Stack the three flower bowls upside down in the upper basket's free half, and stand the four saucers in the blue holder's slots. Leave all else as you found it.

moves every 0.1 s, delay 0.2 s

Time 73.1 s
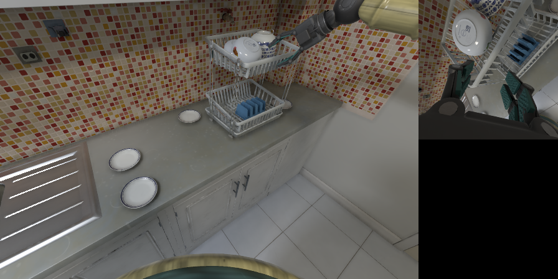C542 R562552427447567551556573462067e656525296

R462524468498490495500e497499504
R462524469498490495500e495497506
R461524471498491495500e492496509
R461524473498491495500
R460525476498490495500
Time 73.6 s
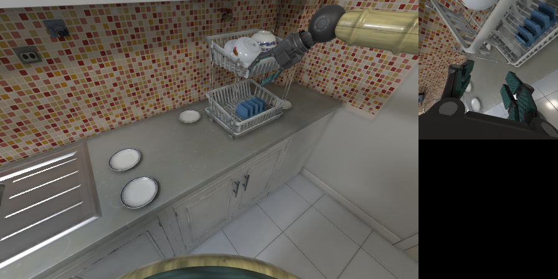C542 R542565411446574540569566471067e654524298

R463522480498491496500
R476514488499494497500
R492504496500498499500
R500499499
R500499500
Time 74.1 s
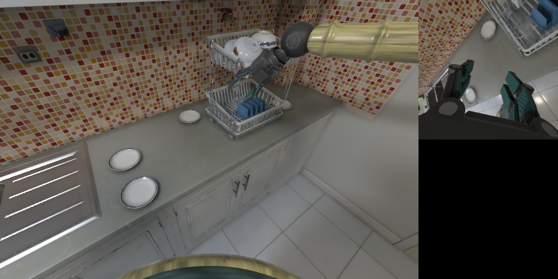C542 R528574402446578532576561478067e649520304

R496501499500499500497
R481510494499496498500
R465519489499493496495
R456524489499491495500
R455524491498491495497e469494531
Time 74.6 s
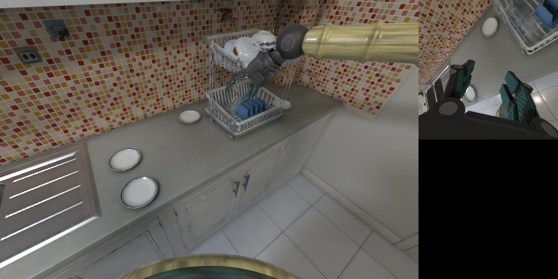C542 R520578400447580528579559482062e644519308

R455523493498491495500e466496533
R454524496499491495496e462497534
R453524499499491495500
R452524500499491495500
R452524500499491495497
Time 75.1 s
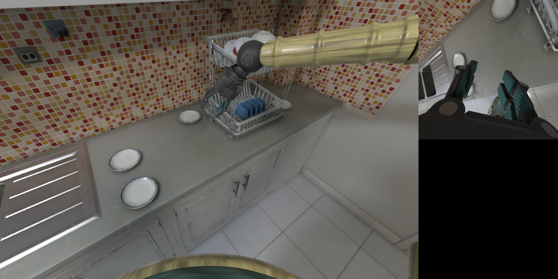C542 R493593397452586516587550496055e625516326

R451524500499491496494
R452523500499491496500e454510531
R453524500499491495497
R454524500499491495500
R452523500499491495497
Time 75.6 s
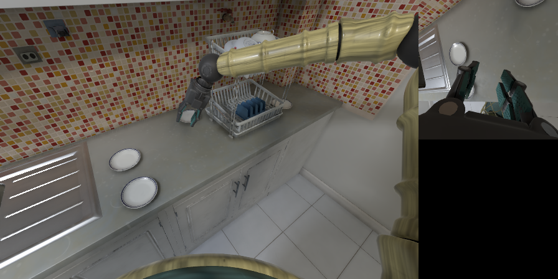C542 R470605397457590507590542509045e599519343

R453523501499491496500
R453524501499491496497e450519521
R453525500499491495500e448521519
R452524500499491495497
R452524500499491495500
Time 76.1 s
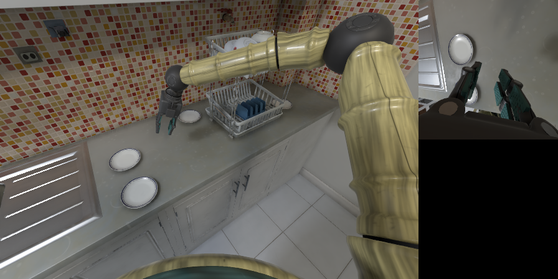C542 R444618397465594497591534523039e571528355

R453523500499491496497
R458521500499492496500
R465518500500494497500
R473513500500495498500e469516502
R482509500500497498500e478514502
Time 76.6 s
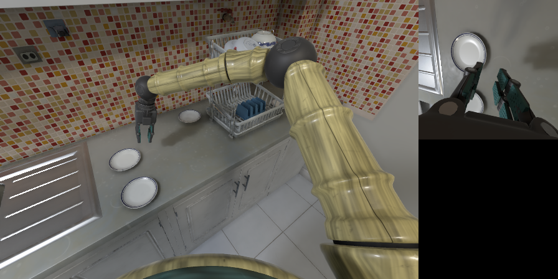C542 R420630397475596490589527537033e543539359

R489505501500498499500
R494503500
hold
hold
R501499501
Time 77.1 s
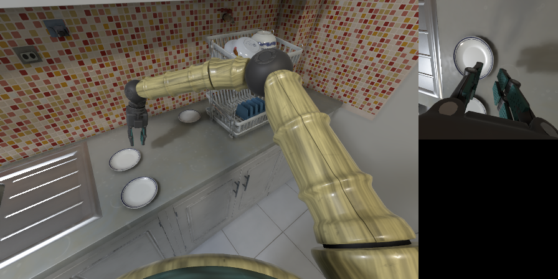C542 R415632397476597489588526540033e536543360

hold
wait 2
R501500500
R502500500
hold
hold
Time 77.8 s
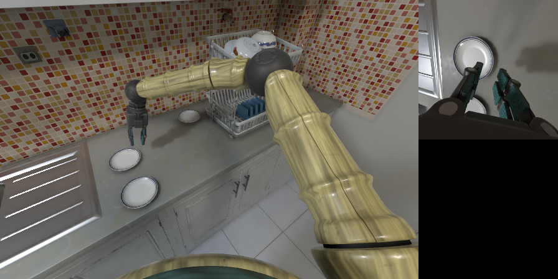C542 R416632398476597489588526540033e537543360

hold
R498506499
R497514497
R495525496
R493532495
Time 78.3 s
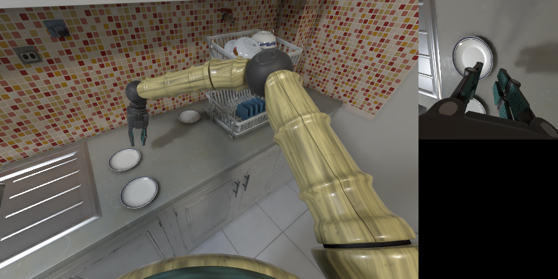C542 R415636397476597489588526540033e536544360

R493534495
R494530496
R495523497
R496517497e495513502
R495510497
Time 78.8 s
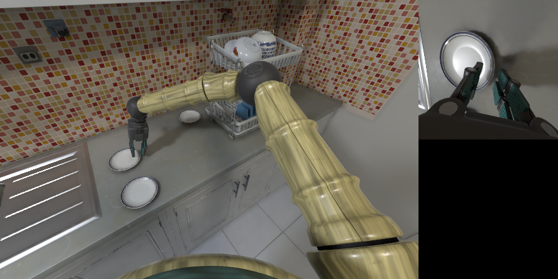C542 R412652395476597489588526540033e531552361

R493504497
R495501497
hold
hold
R499501499500500500467
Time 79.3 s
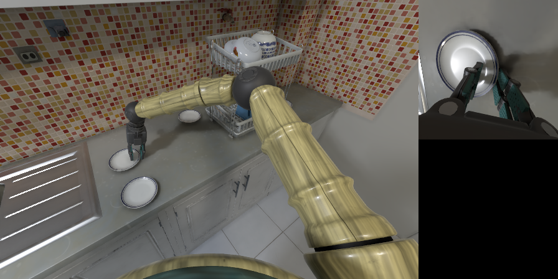C542 R410653394476597489588526540033e529554361

hold
R500501500
hold
hold
hold
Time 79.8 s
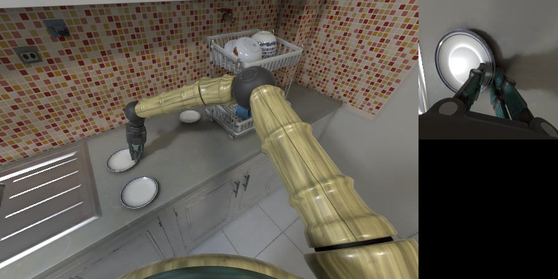C542 R409653394475596489588527539018e529554362

hold
hold
R499495499
R497488498
R494480497
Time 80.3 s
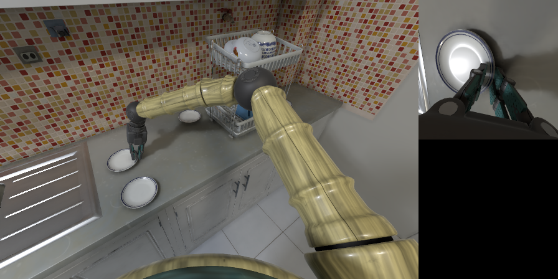C542 R409651394475596489588528539016e530554361

R492474496
R490470496
R489467495
R492462497e496481494
R498458498
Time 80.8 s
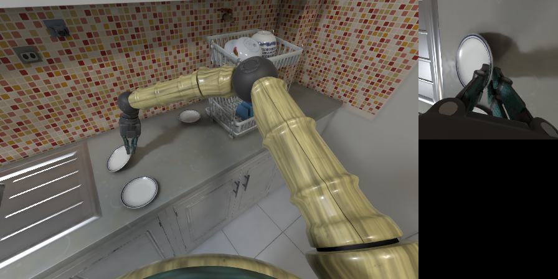C542 R405638392475596489588527540008e528546359

R509461500502500499500
R519464500503500499500
R532472499505501500500
R543481498507501500500e542470494
R550488497507501500500e548472493
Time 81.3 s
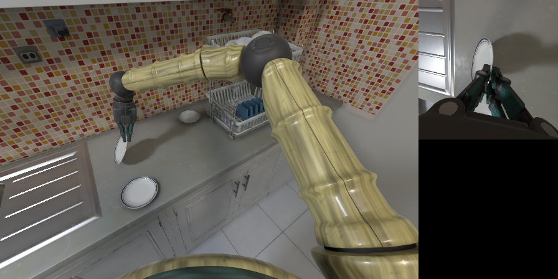C542 R415618391476597495588523540005e536531356

R553492497507502500500e548472490
R554493497508502500500e548471487
R554493496508501499500e546473485
R554493496508501499500e544474483
R554494497508502499500e543475480
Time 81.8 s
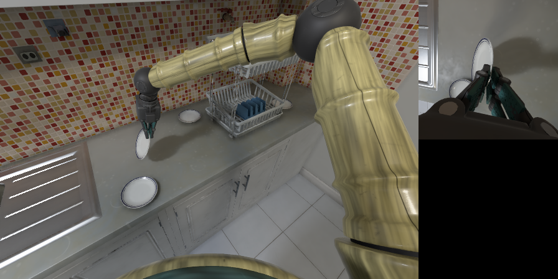C542 R443614390477597511590517541005e561516350

R554493497508502500500e543476478
R553493496508501500500e542478477
R553493496508501499500e541479476
R553494497508502499500e539482474
R553493497508502499500e540484473
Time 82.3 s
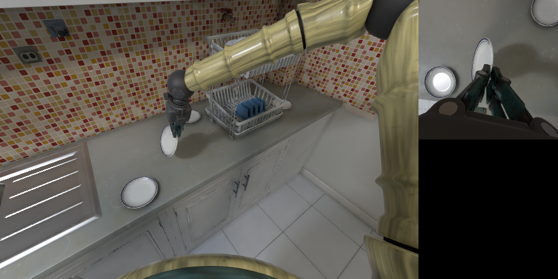C542 R469611388477594525591511541005e584503338

R553493497508502499500
R553493497508502500500
R549494496508501500500e539493472
R530495497
R510498499
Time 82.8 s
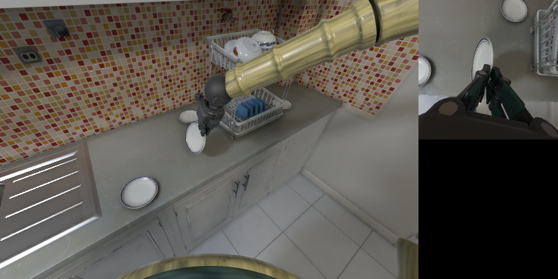C542 R498608387478589540592505539005e606496323

hold
R497500501
R500499500
hold
R501500500
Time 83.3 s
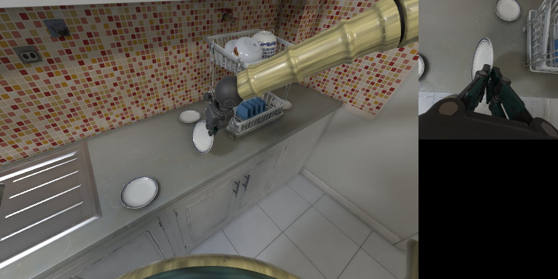C542 R500608387479589541592504539005e608496321

R500500500501500500500
R499499500
hold
hold
R500499500
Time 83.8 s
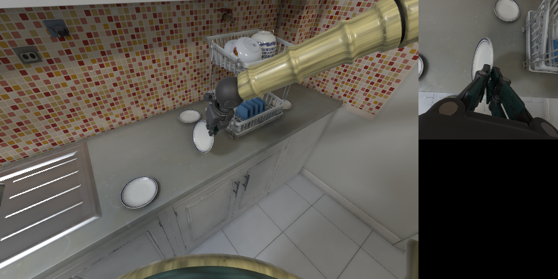C542 R501608387479588542592504539005e608496321

R512498499502501500500
R534495498505501500500e530501480
R549493498508501501500e545505471
R554493499509502501500e547509469
R551494503509502500500e544511469
R548495508508502499500e542515471
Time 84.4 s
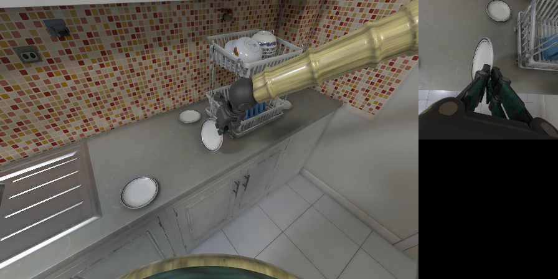C542 R518606387479583551593501538005e624498311

R547494512509502499500e539518473
R548495516509502499500e537520475
R547495521509502500500e535523477
R544496525509502500500e531524481
R543496529510502499500e527524484
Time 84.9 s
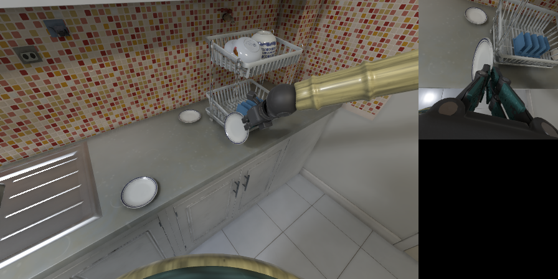C542 R545603394481574564594494534005e645508296

R542496532510502499500e523525488
R541496534509502500500e521525490
R540496535509502500500e519525492
R540496535510502500500
R540496535510502500500
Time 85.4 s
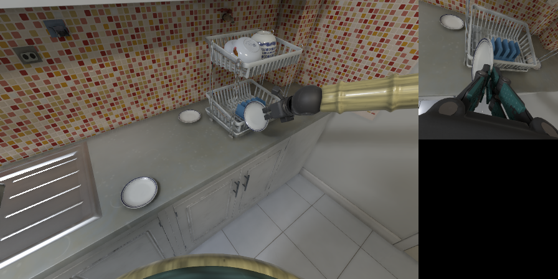C542 R565601409483564575595489530005e658521289

R541496535510502500500
R540496535510502499500
R538496533509502500500e512526498
R533496529508502500500
R527496523507501500500
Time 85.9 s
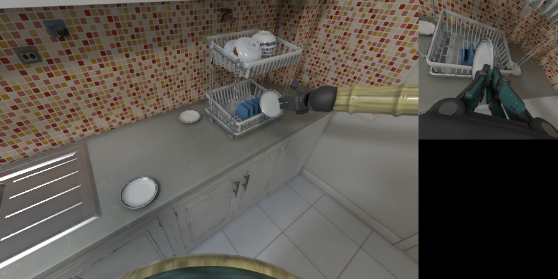C542 R590599430486549586596484524005e664533288

R518496517506501500500
R511498511504501500500
R505498506
R502498502
R500498500501500500500
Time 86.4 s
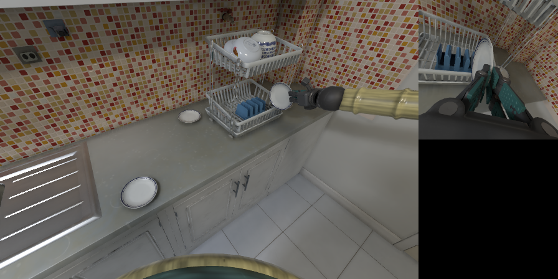C542 R599599438488542590596482521005e666539288

R499498500
hold
hold
hold
hold
R497498499
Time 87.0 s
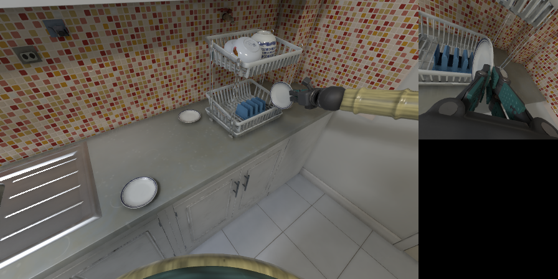C542 R600598439488542590596482521005e666539288

hold
hold
hold
R496500505
R492502511
R487505519
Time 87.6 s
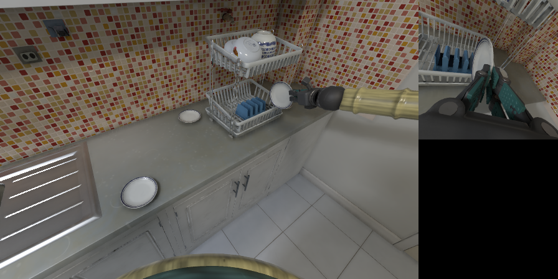C542 R599598440488542590596482521005e666539289

R484507525
R482508528
R481510528
R482511525
R484512523e486509525
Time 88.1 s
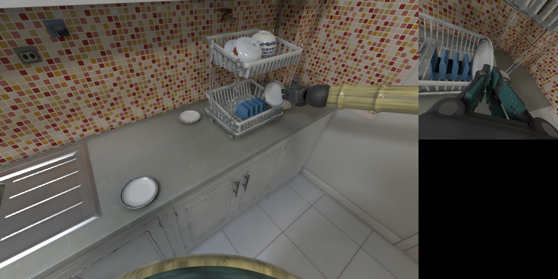C542 R592602451488542590596482522005e657538304

R487514519e488511522
R487515517e489512520
R489514513e492511515
R491513511e493511513
R493512509e495512511
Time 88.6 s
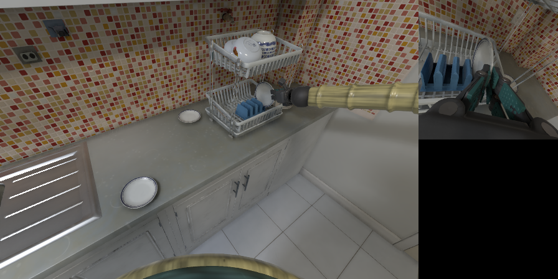C542 R584610462488542590596482522005e650542316

R495511508e496510509
R496509506e497509507
R496507504500500500511e497507506
R497504502
hold
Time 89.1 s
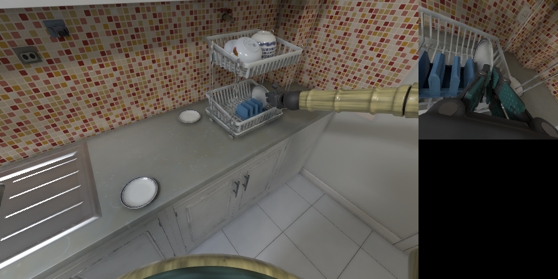C542 R581617467488542590596482522005e647547321

hold
hold
hold
hold
R500496493
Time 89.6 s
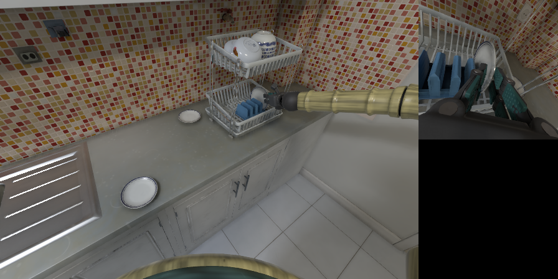C542 R580617468488542590596482521017e647547321

R501492486
R503487476
R502484469500500500505
R500483463499501501500
R495484461499502502500e517494474
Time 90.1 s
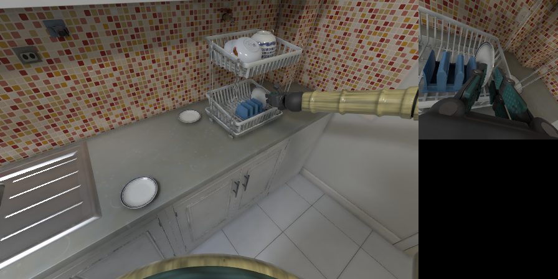C542 R582612458488541590596482521018e652544314

R487488461498505504500e512496481
R480495462496508506500e505496490
R470500464495511508500e498496501
R464505466494513510500e491496511
R461508467493514511500e485494518
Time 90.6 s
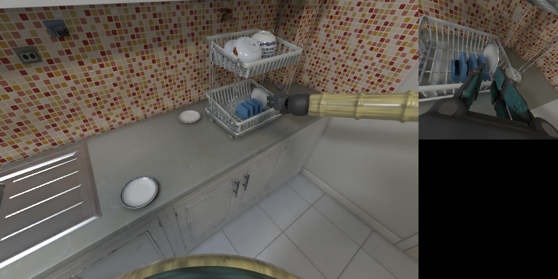C542 R572608436496546589599494508022e657542306

R461509467493515510500e483495521
R460508466494515510500
R460508466494514511500
R460509466493514511500
R460509466493514511500e473495527
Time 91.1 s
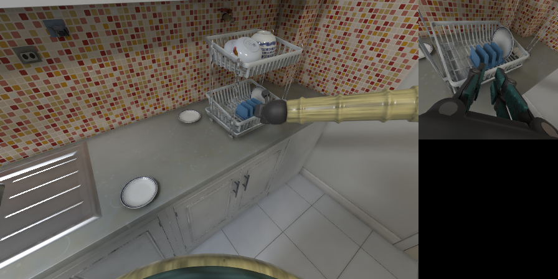C542 R554612420507555583598511484022e649539316

R459508468494514511500e471497528
R459509470493515511500e469498529
R460509479493515510500e467499530
R462509489493514510500e466501529
R463509503494514511500e464504529
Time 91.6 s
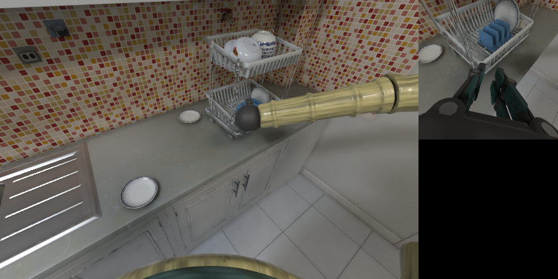C542 R531617404516568572585527455022e633537331

R464508515494514511503e463506528
R464508526494514511500e464510527
R464508533494514511500e461513527
R465508536494514510500e463515525
R465508536494514511500e463516523
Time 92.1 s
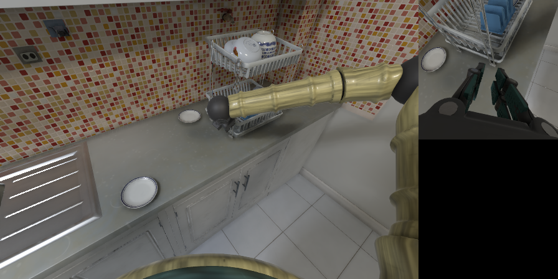C542 R514621413519578560566535433025e614541345

R464508536494514511500e463516521
R465508537495514511503e462518520
R465508537495513511500e462518518
R465508537495513511500e463520516
R465508537495514511500e461522515
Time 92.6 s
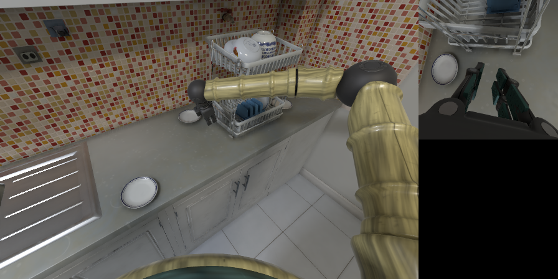C542 R495625432517588545538536415028e593550357

R466508536495514510503e458523514
R465507537495514510500e456520511
R466507536496513511500e456522510
R469506533497512510500
R474507529497511508500
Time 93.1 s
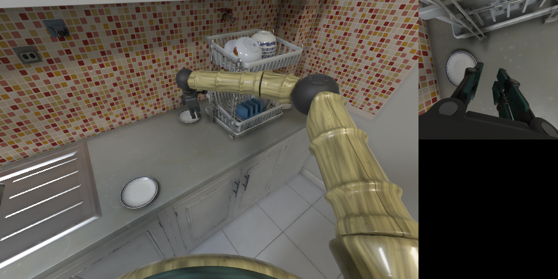C542 R474630453508595530505530405031e569562364

R480504522498508506500
R486503515499505504500
R493501509500503503500
R496500505
R498499502
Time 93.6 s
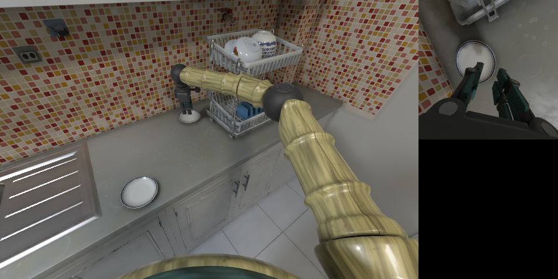C542 R466632462503597525491525404031e553568366

hold
R501500500
hold
hold
hold
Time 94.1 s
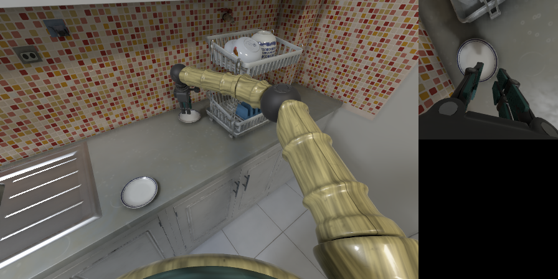C542 R466632463502597526491526404031e552568366

hold
R501500500
hold
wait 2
R499506500e499508501
R499514501
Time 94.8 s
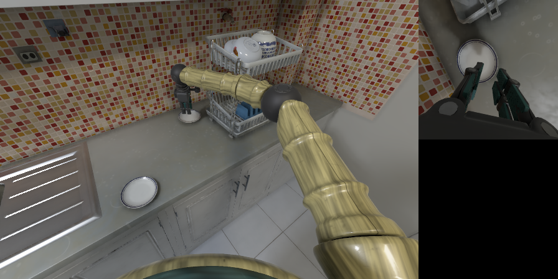C542 R466632463502597526491526404031e553568366

R498526502
R497533503
R496534502e492520501
R496529502e493518501
R498524502e494515500
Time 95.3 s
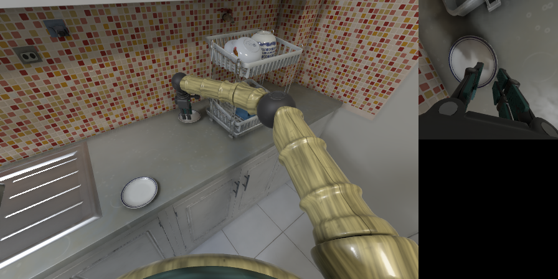C542 R465646464503597526491526404031e550576366

R500518503
R501509505
R501504507
hold
R500502503500501500500
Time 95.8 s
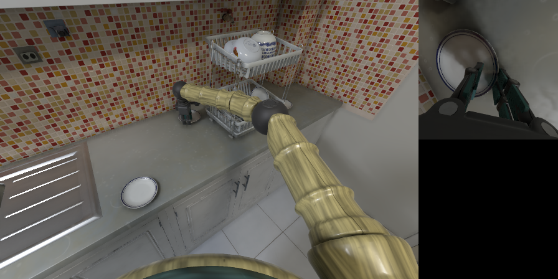C542 R464653467502597526491526404031e546581366

R500502502500501500469
hold
hold
hold
R500503500
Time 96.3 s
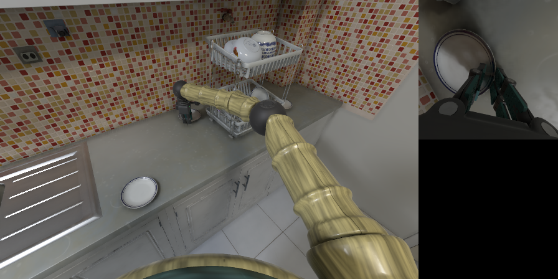C542 R464653467502596527490527404019e546581366

hold
hold
hold
R499496501
R497488502
R495480503
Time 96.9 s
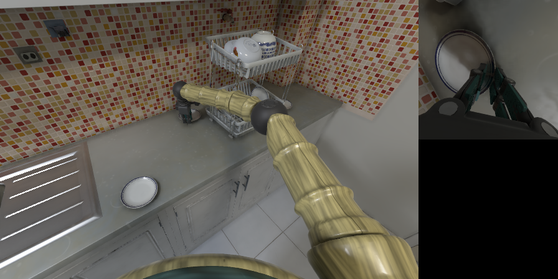C542 R464653467502596527490527404018e547580366

R494475504e488492500
R493470505e488489498
R493466505e487487498
R492461502e488484498
R493459497499499500500e493478499
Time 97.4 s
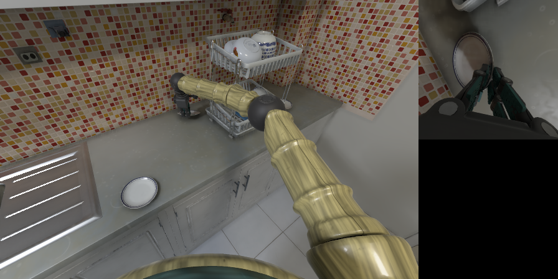C542 R462640469503596527490527404009e542574365

R498461489500498498500e507478499
R505465481501496497500
R515473472502493495500
R523482464503491494500
R529489459504489492500e555479496
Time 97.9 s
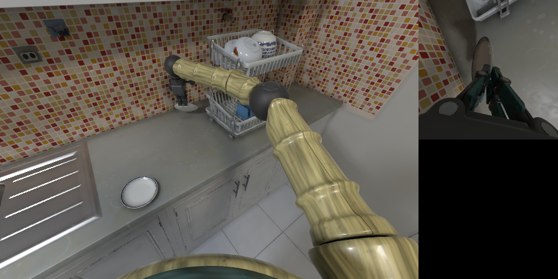C542 R463620462505596529497529404005e550561365

R532493458504488491500e554481493
R534495458504488491500e551481491
R534495457504488490500e547481489
R534494457504488490500e544480487
R534495457505488490500e543481485
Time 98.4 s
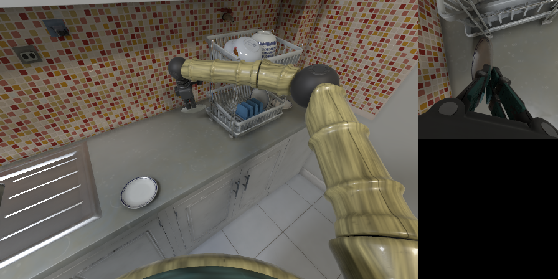C542 R478616442512592538520535409005e578550361

R533494458505488491500e541483484
R533495457504488491500e538483483
R533494457504488490500e537482481
R533494457505488490500e536484480
R533495457505488490500e536485479
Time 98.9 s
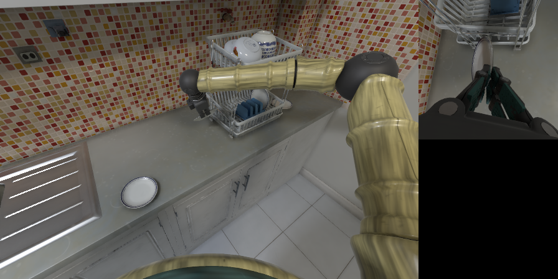C542 R495613420517585550546538420005e600541352

R533495457504488490500e535486478
R533495457504488490500e534487477
R533495457505489490500e534489476
R533494459505489491500e534489474
R533494462505488491500e533493473
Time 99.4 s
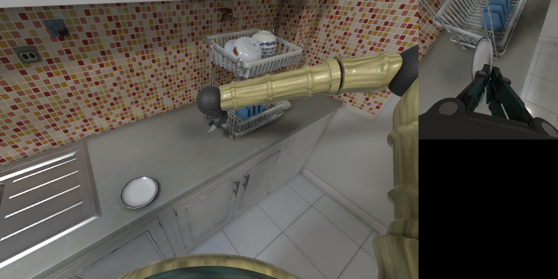C542 R513611397519576562569534436005e619534340

R534494471505488490500e535495472
R535495483505488490500e536499470
R536494500505488490500e538503468
R537494514505488491500e539507466
R539494525505488491500e537509465
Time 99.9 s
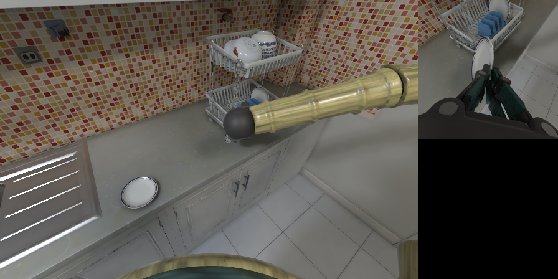C542 R534607384516565574588525459005e638532324

R540494531505488490500e535512466
R540493535506489490500e532514468
R540493535506489491500e529514468
R539493535506488491500e528514468
R540493535506488491500e524514470
